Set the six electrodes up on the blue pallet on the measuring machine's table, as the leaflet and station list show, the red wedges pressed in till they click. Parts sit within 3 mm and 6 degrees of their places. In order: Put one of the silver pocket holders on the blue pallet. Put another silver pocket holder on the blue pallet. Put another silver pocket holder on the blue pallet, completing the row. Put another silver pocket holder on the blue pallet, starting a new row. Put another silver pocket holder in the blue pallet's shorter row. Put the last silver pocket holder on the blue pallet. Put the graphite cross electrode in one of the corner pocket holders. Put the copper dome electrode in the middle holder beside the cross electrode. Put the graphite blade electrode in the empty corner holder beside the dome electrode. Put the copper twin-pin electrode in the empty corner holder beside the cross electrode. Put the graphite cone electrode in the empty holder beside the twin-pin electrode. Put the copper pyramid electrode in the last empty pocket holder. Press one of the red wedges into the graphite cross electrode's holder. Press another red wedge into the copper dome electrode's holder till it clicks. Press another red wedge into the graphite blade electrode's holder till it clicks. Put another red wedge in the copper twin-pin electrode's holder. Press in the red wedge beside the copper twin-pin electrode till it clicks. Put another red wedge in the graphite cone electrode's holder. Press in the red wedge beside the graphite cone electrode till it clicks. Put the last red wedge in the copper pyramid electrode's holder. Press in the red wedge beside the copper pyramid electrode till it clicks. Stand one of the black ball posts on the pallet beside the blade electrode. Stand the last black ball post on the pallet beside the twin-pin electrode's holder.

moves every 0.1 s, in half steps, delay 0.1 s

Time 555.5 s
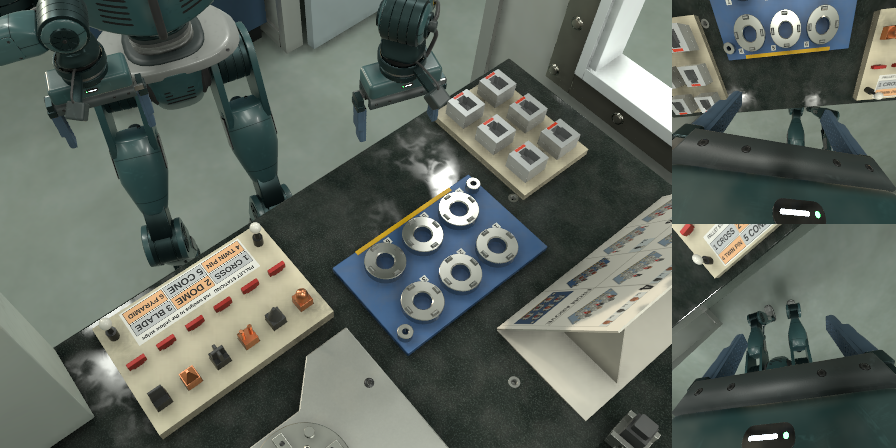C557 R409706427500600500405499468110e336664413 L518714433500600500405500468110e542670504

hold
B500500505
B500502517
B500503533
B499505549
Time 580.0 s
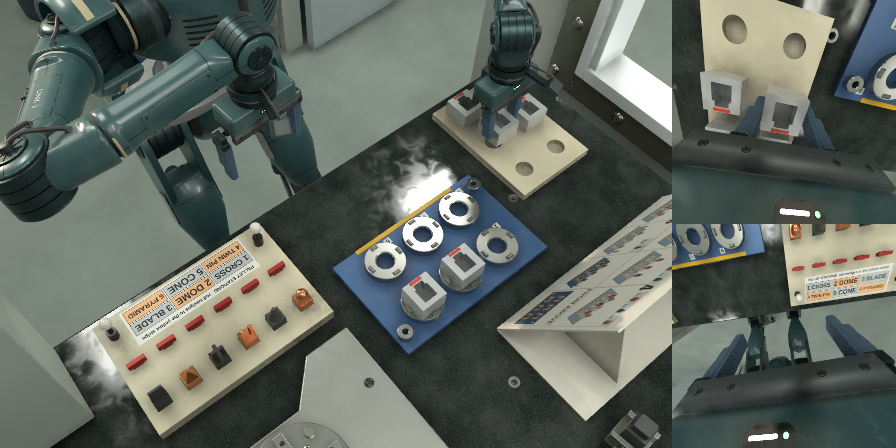C557 R467706416500600499425499434110e406663374 L569750462505600493420500439051e561684541

L493462426e509482430
L492482406e506488410
L489492396
L489496394
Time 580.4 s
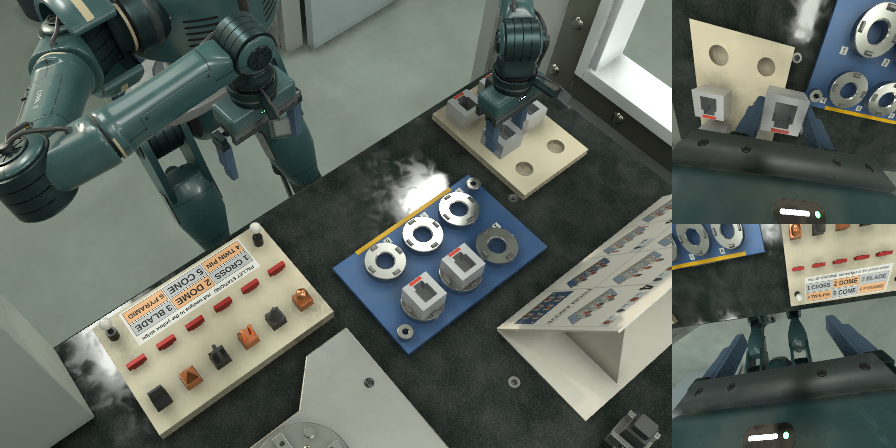C557 R467706416500600499425499434110e406663374 L567743446505600493420500439051e562680527

L487498394
L489500394
L489500394
L490502400
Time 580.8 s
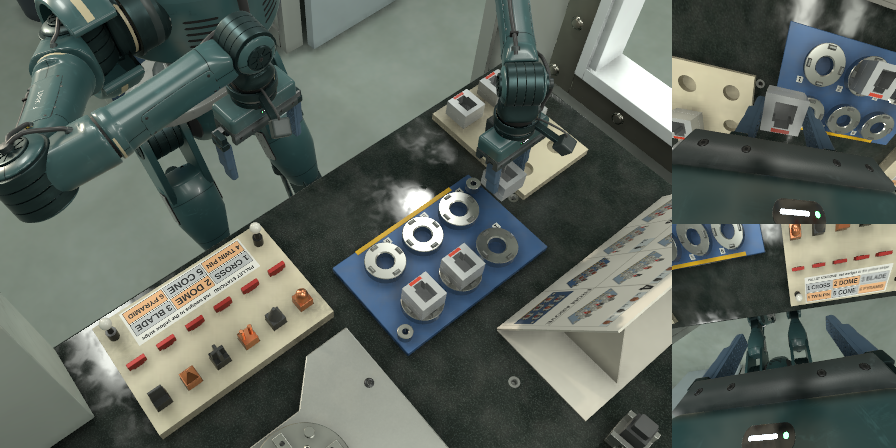C557 R467706416500600499425499434110e406664374 L564743424505600494420500439051e559681505

L490504406
L493508428
L496514454
L499518478e485506477
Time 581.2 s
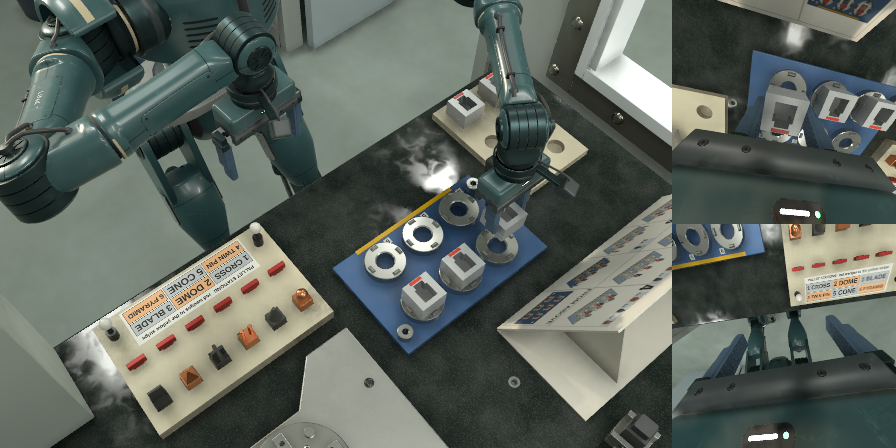C557 R467706416500600499425499434110e406664374 L562744406505600493420500439051e551683486

L502516492e494502490
L502510500
L500504502
hold
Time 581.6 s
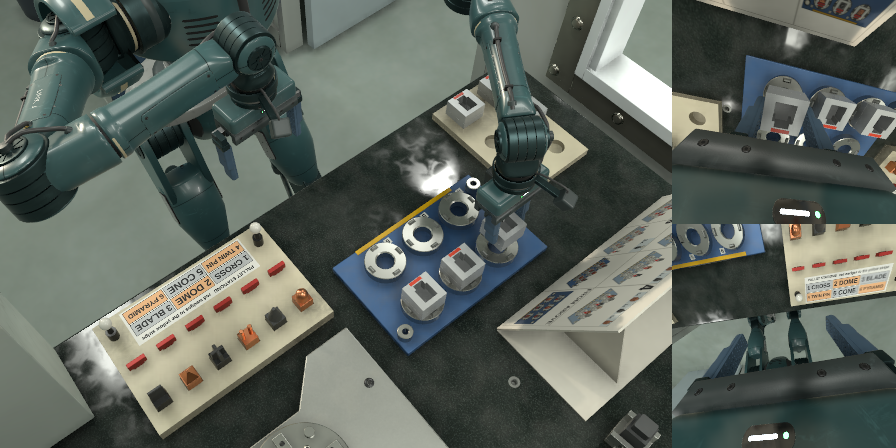C557 R467706416500600499425499434110e406663374 L562747404506600493420500439051e549684482

hold
hold
L500510500
L500524500
L500534500
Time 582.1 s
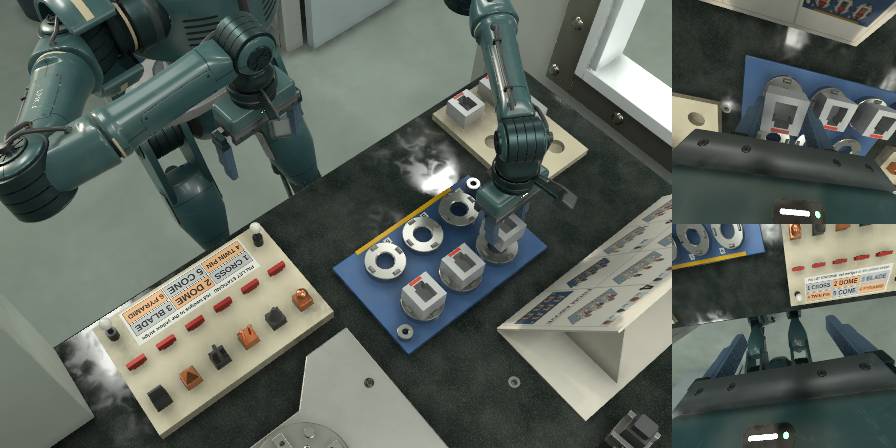C557 R467706416500600499425499434110e406663374 L562749404505600493420500439051e549684482

L500534500
L500530500
L500524500500500500515
hold
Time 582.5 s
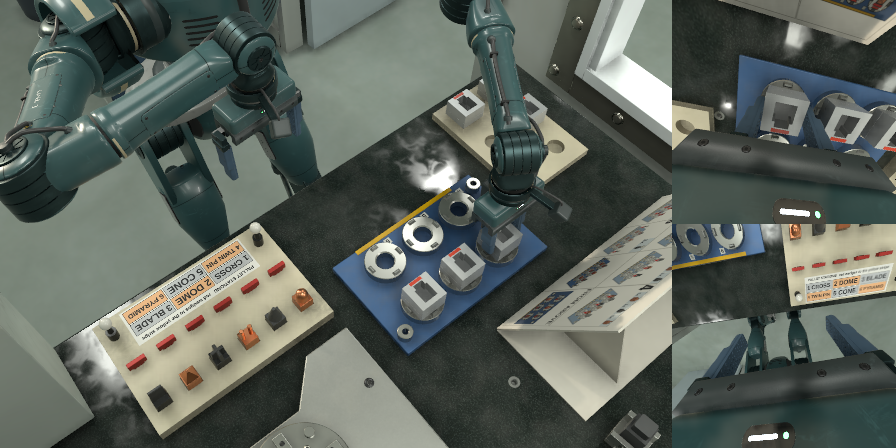C557 R467706416500600499425499434110e406663374 L562756404506600493420500439051e548688482

hold
L500500500
hold
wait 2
L500494500
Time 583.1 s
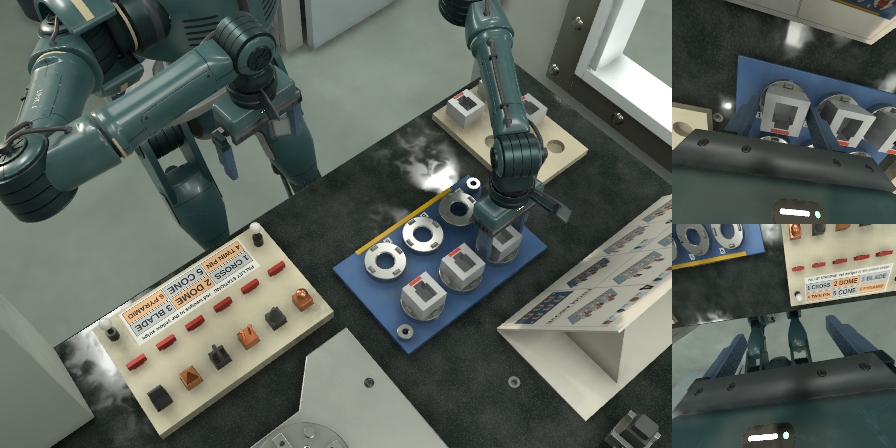C557 R467706416500600499425499434110e406663374 L562757404505600493420500439066e548689482

L500486500
L500474500
L500464504
L505450516
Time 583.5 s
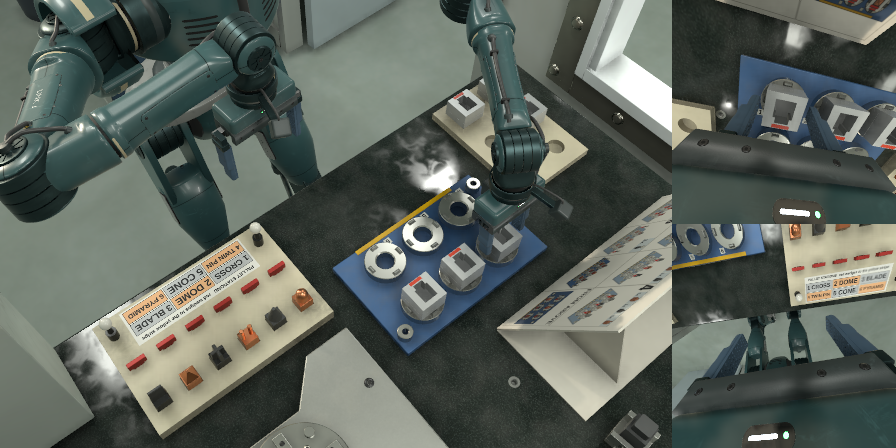C557 R467706416500600499425499434110e406663374 L562753404505600493420500439066e548688482

L511444534e526464537
L519456563
L528474587
L532490601
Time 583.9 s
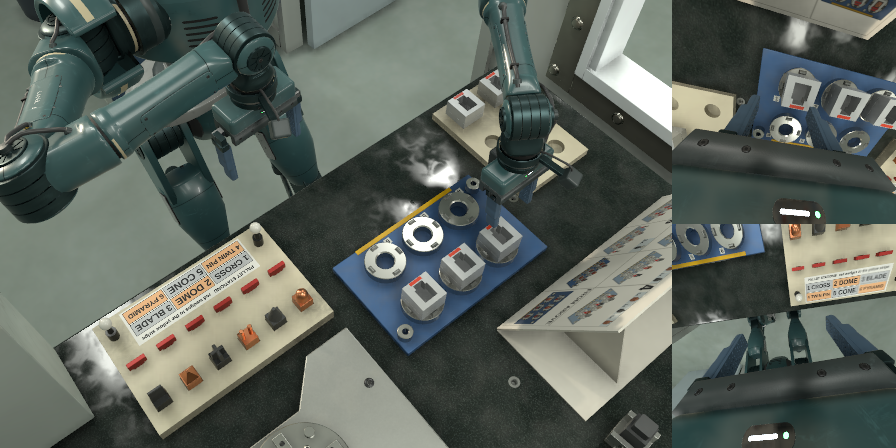C557 R467706416500600499425500434110e406664374 L566743417506600493420500439066e556681495

L533498603
L531500603e524494601
L533502603e516490599
L533502603
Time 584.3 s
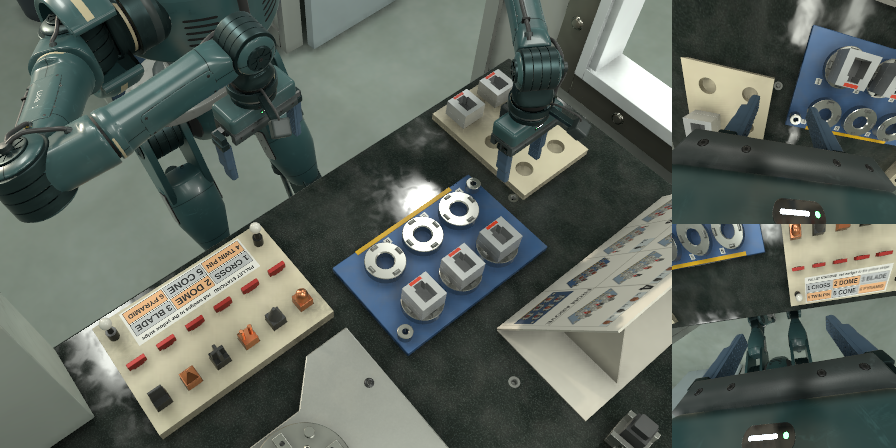C557 R467706416500600499425500434110e406663374 L572742436506600492420500439066e561681512

L533502605
L533500603
L533502603
L530504599
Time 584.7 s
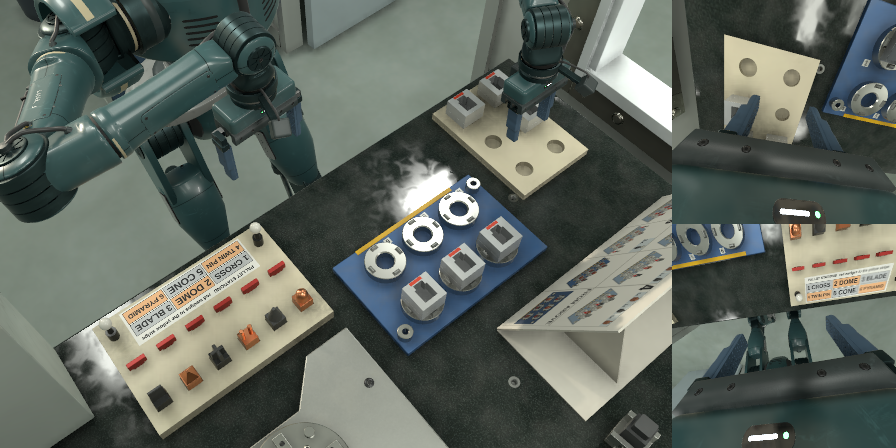C557 R467706416500600499425500434110e406663374 L579743457506600493420500439066e562680533

L528506591
L521512571
L514516547
L507518524
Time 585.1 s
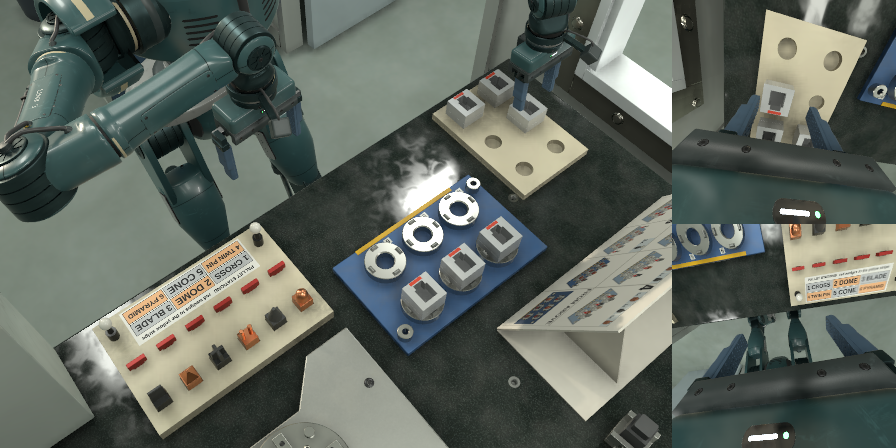C557 R467706416500600499425500434110e406663374 L585745475505600493420500439066e559682549

L502516508
L500512500
hold
hold
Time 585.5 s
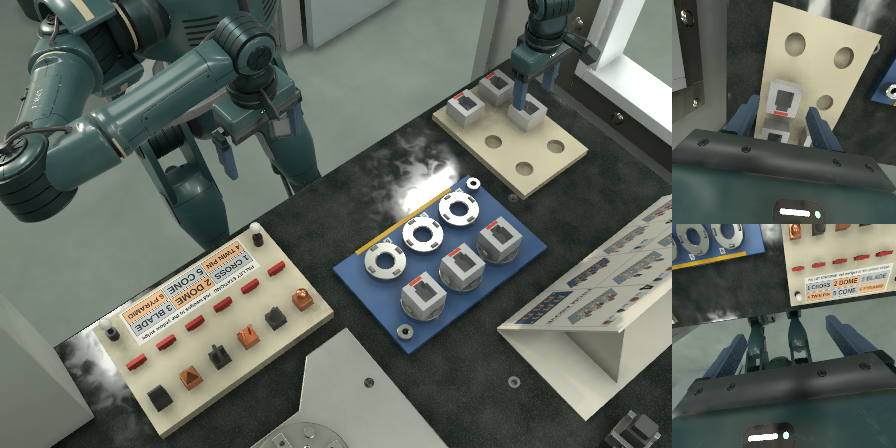C557 R467706416500600499425499434110e406663374 L585747476505600493420500439066e558683551

hold
L500514498
L502528498
L502544498
L500548498e504506490
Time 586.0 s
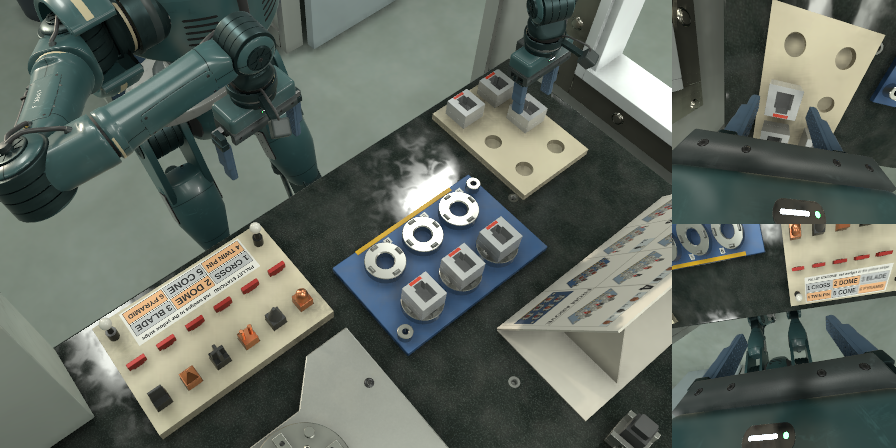C557 R467706416500600499425499434110e406663374 L585750476505600493420500439066e558683550

L500542500
L500528500
hold
L500504500
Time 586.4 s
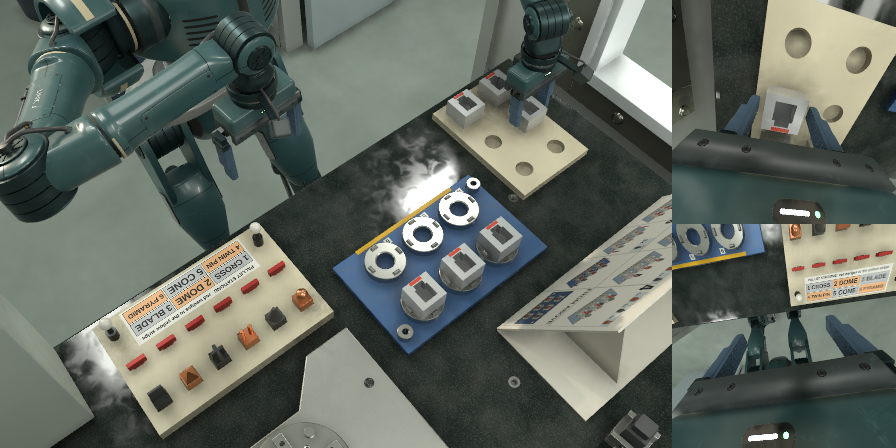C557 R467706416500600499425499434110e406663374 L585759476505600493420500439066e559685549

hold
L500500500500500500460
L500500500500500500460
L500500500500500500460
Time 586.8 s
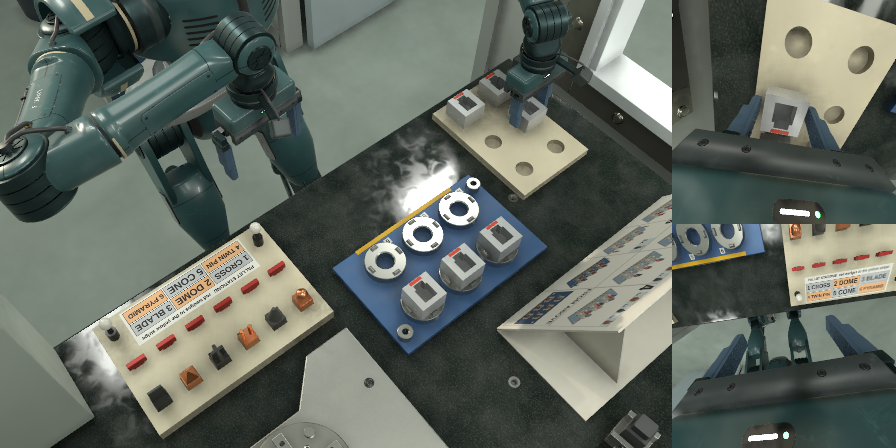C557 R467706416500600499425499434110e406663374 L585759476505600493420500439057e559685549

L500500500500500500460
L500500500500500500490
L500500500500500500490
L500500500500500500490
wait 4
L500480500
L498456498
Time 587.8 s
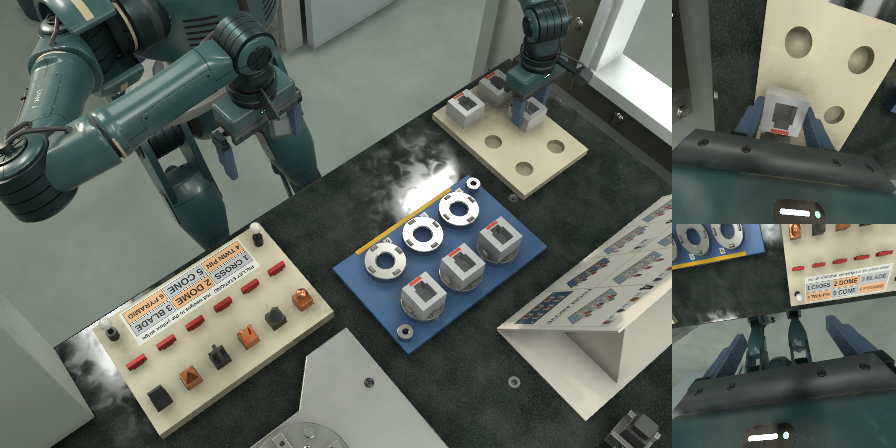C557 R467706416500600499425499434110e406663374 L585759476505600493420500439051e559685549

L491432488
L479422475
L458440452
L439468431e512488451
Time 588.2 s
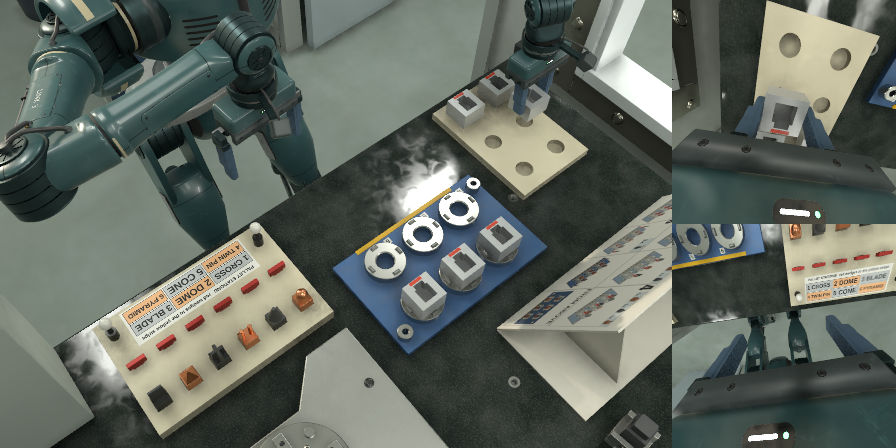C557 R467706416500600499425499434110e406663374 L583747474506600493420500439051e559682549

L426488419e515492433
L422494415e513490427
L422498415
L422498413
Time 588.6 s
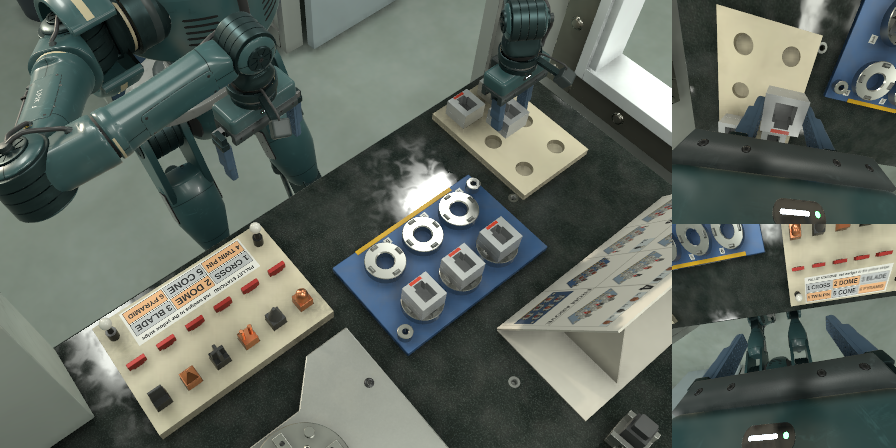C557 R467706416500600499425499434110e406663374 L569743458506600493420500439051e562680536

L422498413
L422498413
L422498413e488494402
L420498413
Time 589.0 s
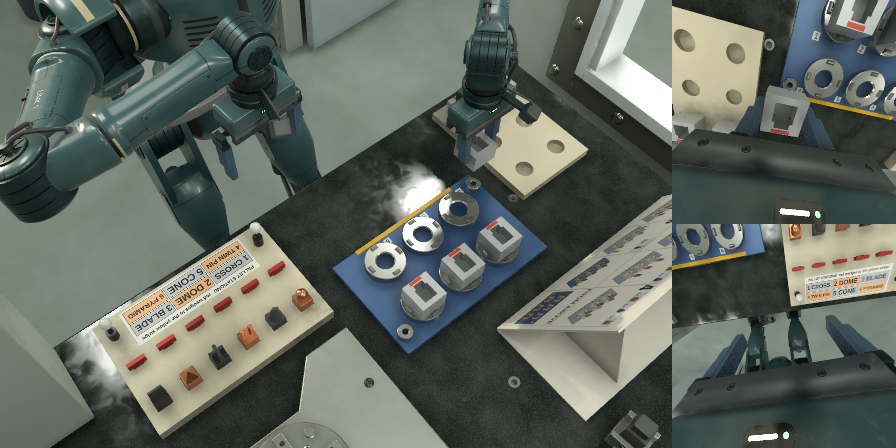C557 R467706416500600499425499434110e406663374 L552743440505600493421500439051e562681517

L422496413
L422496413
L424498415
L424498415e454498410
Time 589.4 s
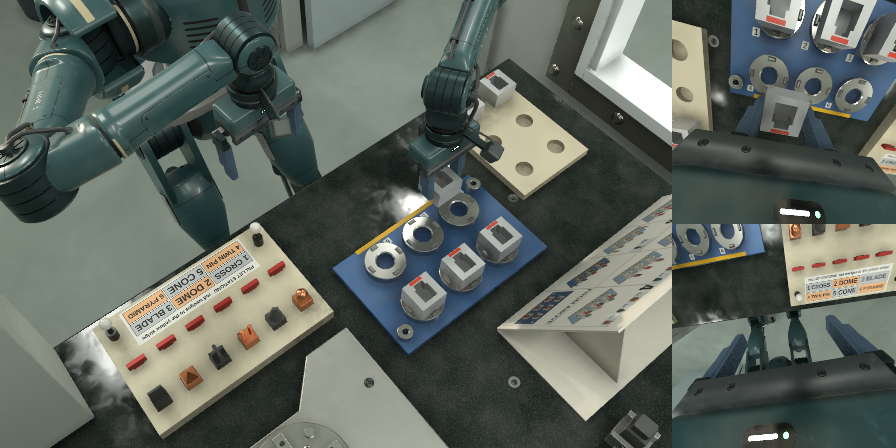C557 R467706416500600499425499434110e406664374 L536743422505600494421500439051e556680496

L422500415
L426502419
L443508436
L460512454
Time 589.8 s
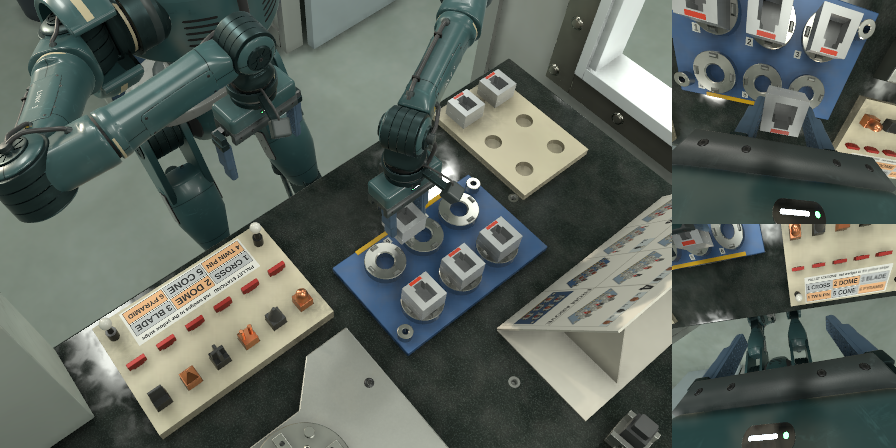C557 R467706416500600499425499434110e406663374 L520743404505600494421500439051e545681477

L481516479
L494516494
L500510500
L500504500
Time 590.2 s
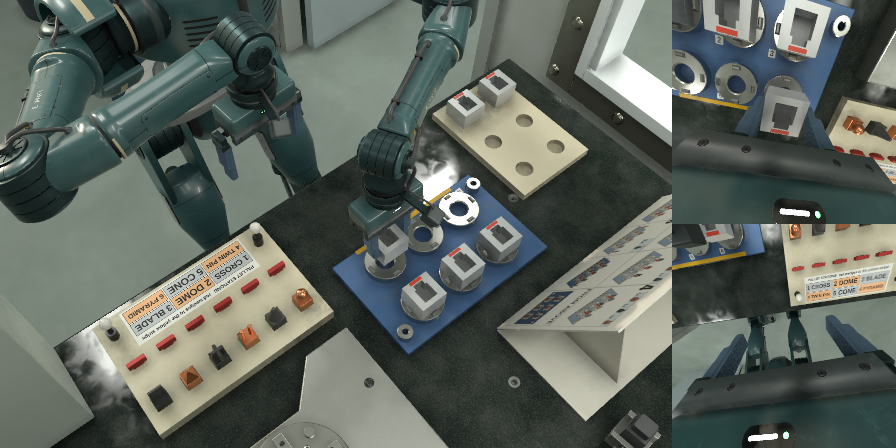C557 R467706416500600499425499434110e406663374 L514746398505600493420500439051e540684471

hold
hold
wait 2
L500512500
L502526500
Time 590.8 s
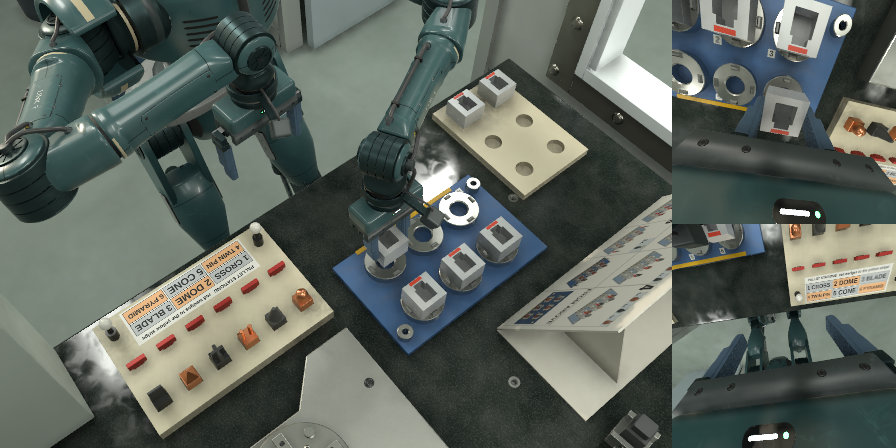C557 R467706416500600499425499434110e406664374 L514747398505600493420500439051e540684471

L500534500e498514500
L500534500e498510500
L500530500
L500526500500500500515
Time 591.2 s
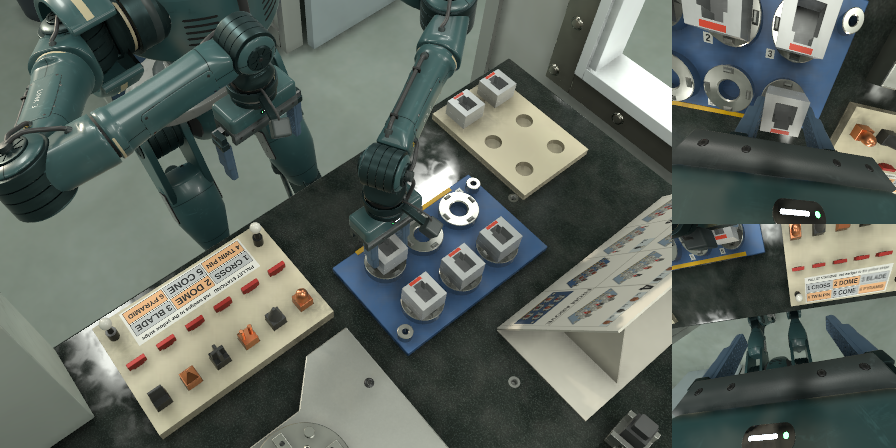C557 R467706416500600499425500434110e406663374 L514754398505600493420500439051e539687471

L500514500
hold
hold
hold
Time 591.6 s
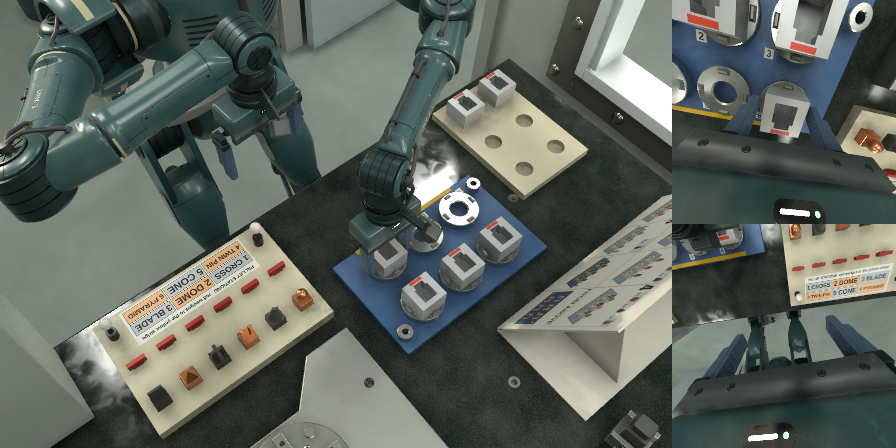C557 R467706416500600499425499434110e406663374 L514757398505600493420500439066e539689470

hold
L500494500
L500486500
L500472500
L502460504
L509448516
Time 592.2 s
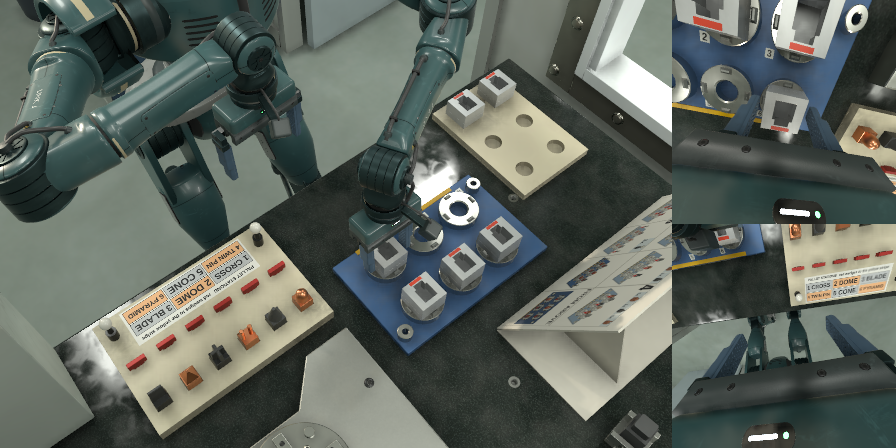C557 R467706416500600499425499434110e406663374 L514754398505600493420500440066e539687471

L518446535
L533458563
Re500500500 L544478586502500502500e557480578
L550492598504500504500e558484590
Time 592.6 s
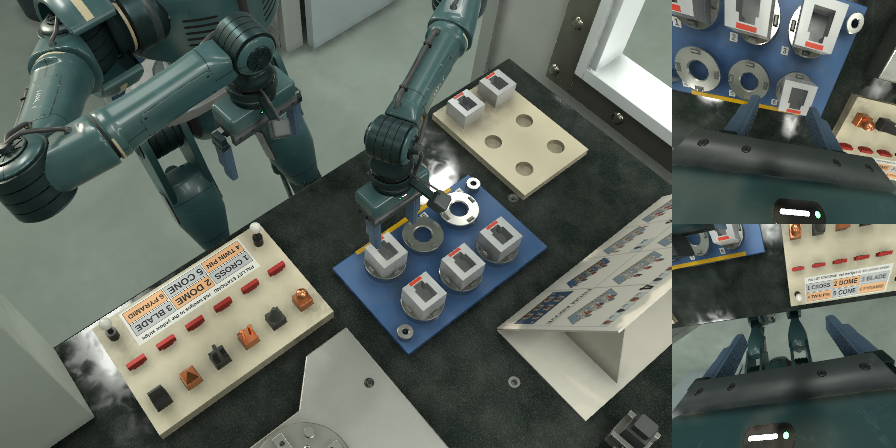C557 R467706416500600499425500434110e406663374 L518744405505600493420500439066e546682478

L553498604
L550502602504500502500
L550504600504500502500
L550504600504500502500
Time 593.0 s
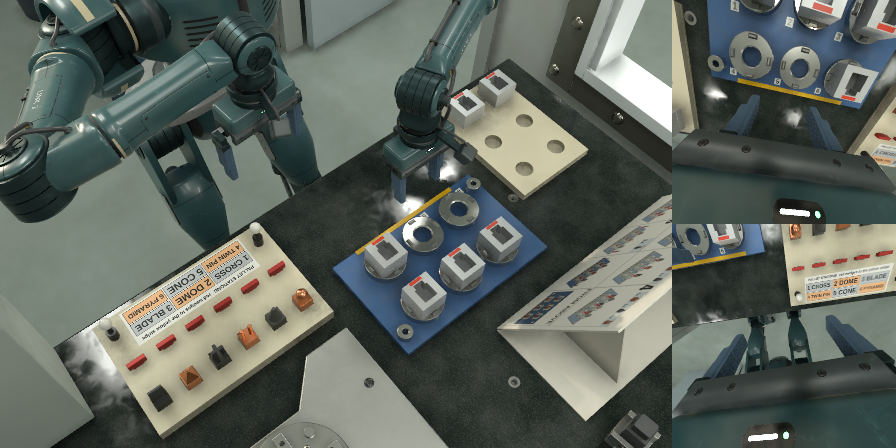C557 R467706416500600499425500434110e406664374 L529743426504600494420500439066e557680498

L550502602504500502500e523498607
L551502604504500504500e513494606
L550502600504500504500
L550502600504500502500
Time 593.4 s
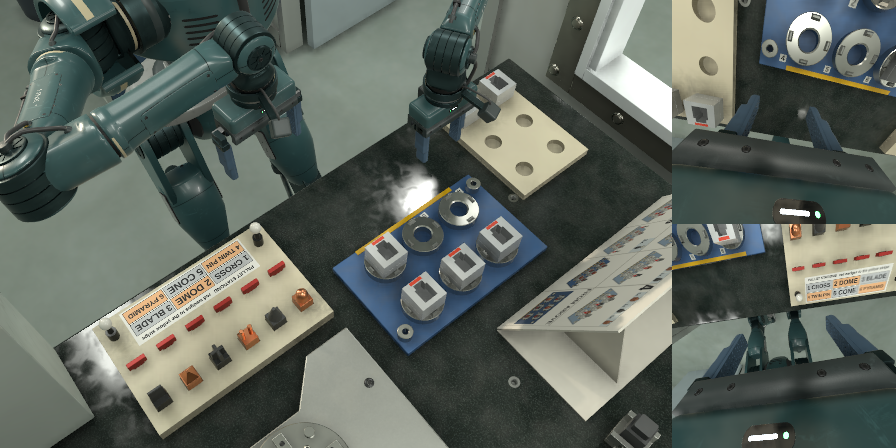C557 R467706416500600499425500434110e406663374 L539743447502600496420499439066e562680520

L550500600504500502500
L550504600504500502500
L546506594504500502500e478502593
L537510574e477498569
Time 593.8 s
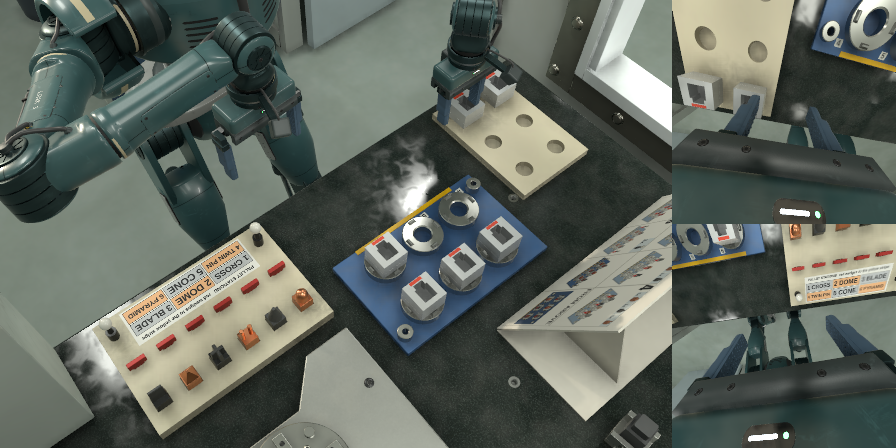C557 R467706416500600499425500434110e406664374 L550743468501600498420499440066e560681543

L526516551
L513518523502500500500
L504516508
L500512500
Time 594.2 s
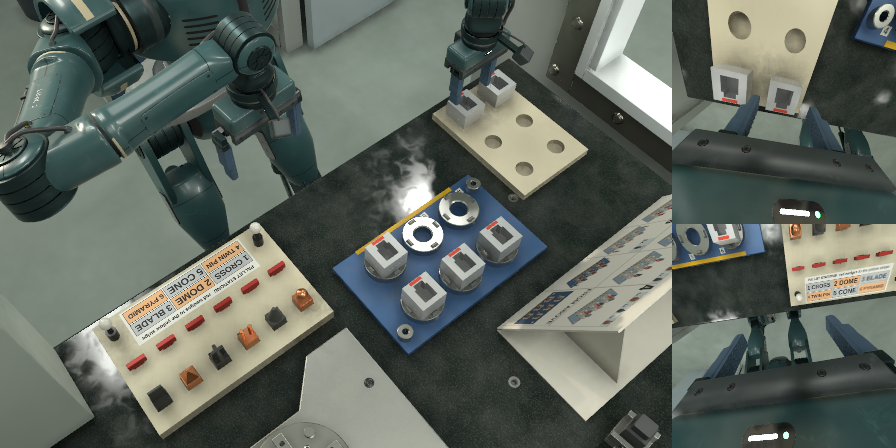C557 R467706416500600499425499434110e406663374 L556746480500600499420500440066e557681555

hold
hold
hold
L500514500
L498528500
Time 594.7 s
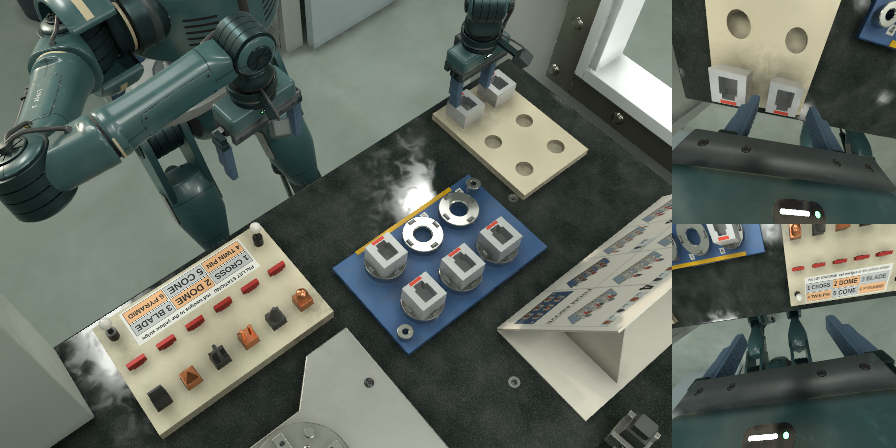C557 R467706416500600499425499434110e406663374 L556748480500600500420500439066e557682554

L498542500
L500548500
L500540500
L500528500
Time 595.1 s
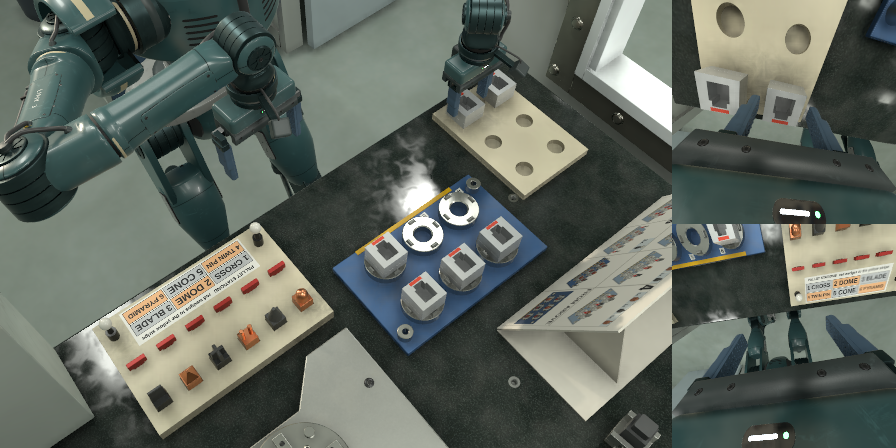C557 R467706416500600499425499434110e406663374 L556756480500600500420500439066e557684553

L500514500
hold
L500500500
L500500500500500500460
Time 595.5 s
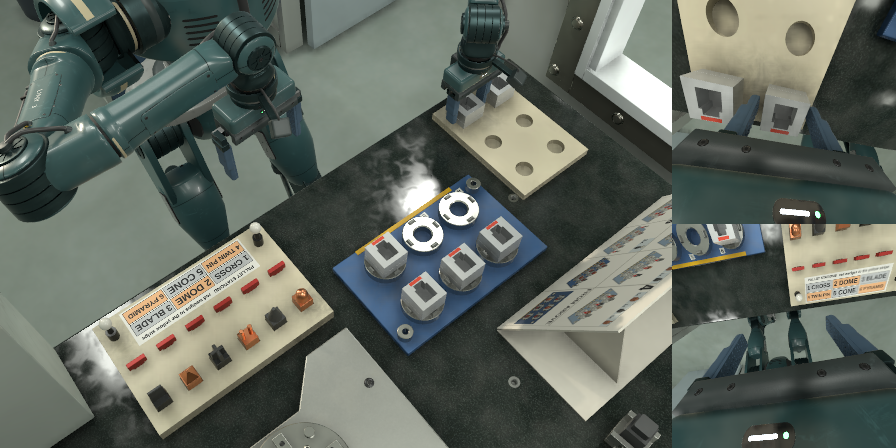C557 R467706416500600499425499434110e406663374 L556760480500600500420500439066e557685553

L500500500500500500460
L500500500500500500460
L500500500500500500460
L500500500500500500490
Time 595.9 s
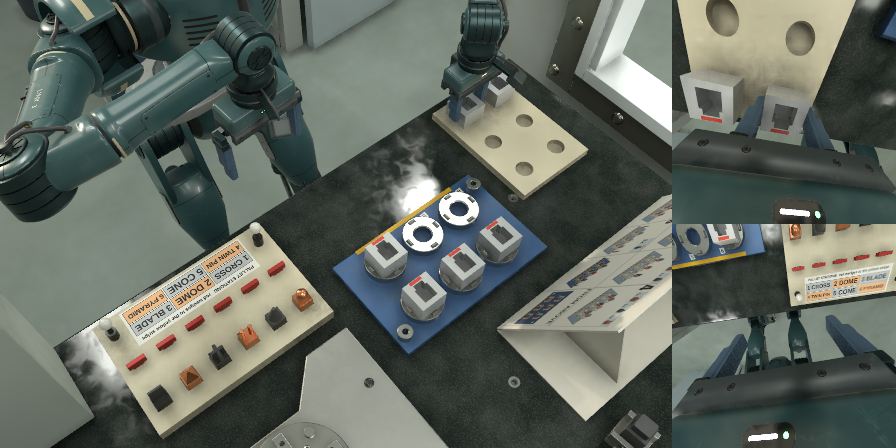C557 R467706416500600499425499434110e406663374 L556760480500600500420500439051e557685553

L500500500500500500490
L500500500500500500490
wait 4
L500482500
L500460498
L495436488
L491426474
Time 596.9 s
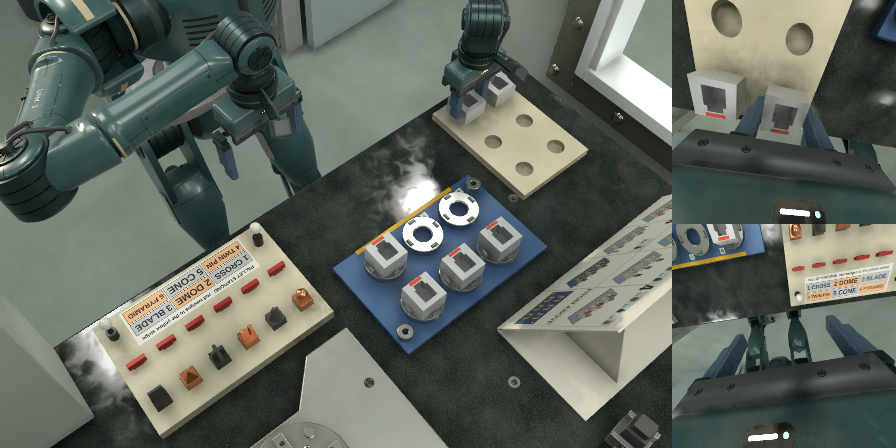C557 R467706416500600499425499434110e406663374 L556756480500600500420500439051e557684553

L482438449
L473462425e521484427
L466484407e524488403
Re498498500 L466494399e517492393
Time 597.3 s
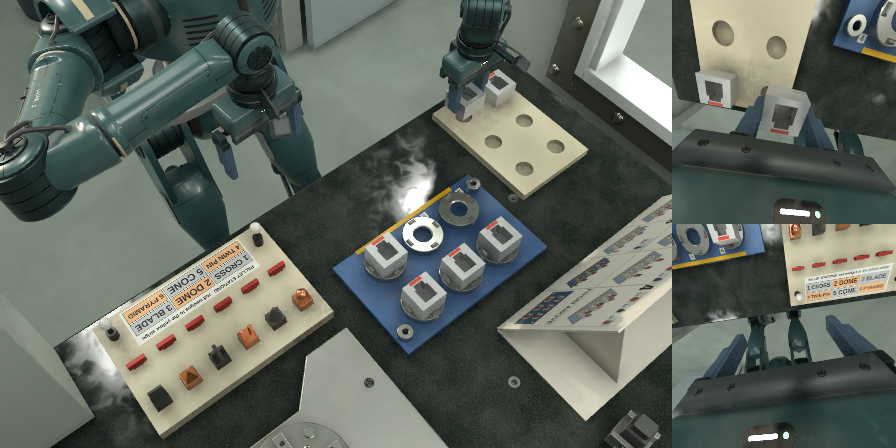C557 R467706416500600499425499434110e406663374 L552744470500600500420500440051e560681545

L463498397e509498387
L463498397e501498394
L463496397e493498394
L464496399e485498397
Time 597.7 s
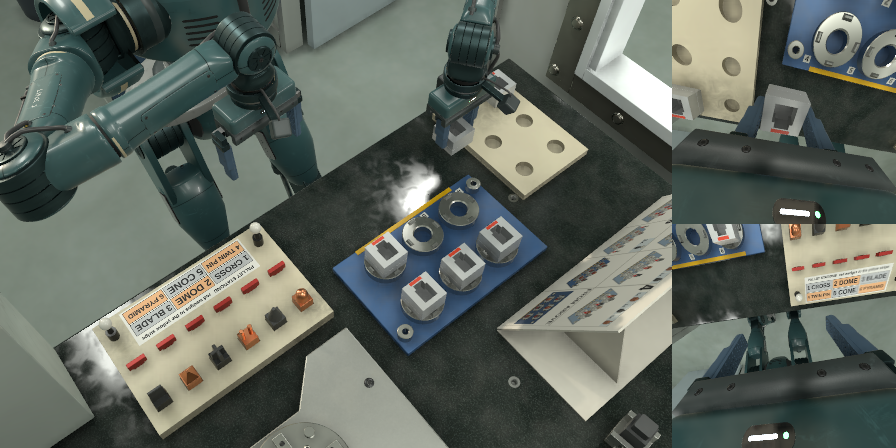C557 R467706416500600499425499434110e406663374 L545743449500600501420500439051e562680521

L461498398e477500395
L464498399e472504401
L464500401e464506403
L468502409e460502412
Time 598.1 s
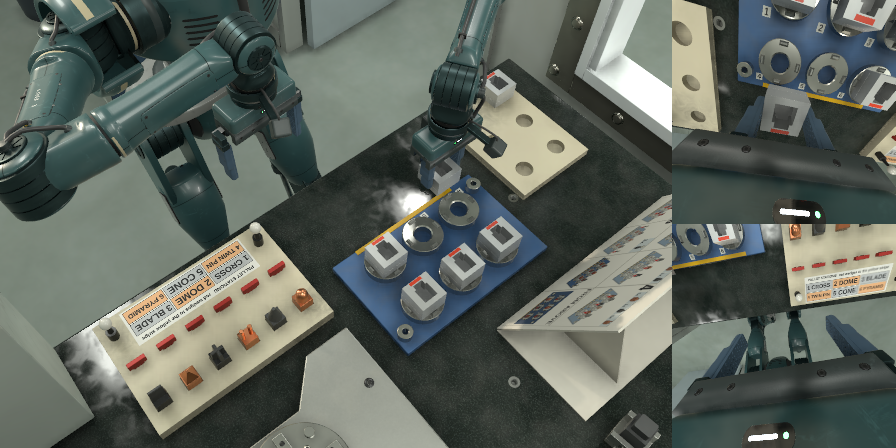C557 R467706416500600499425499434110e406663374 L537743427500600501420500439051e558680499

L475508429
L484512453
L493518476
L500516492
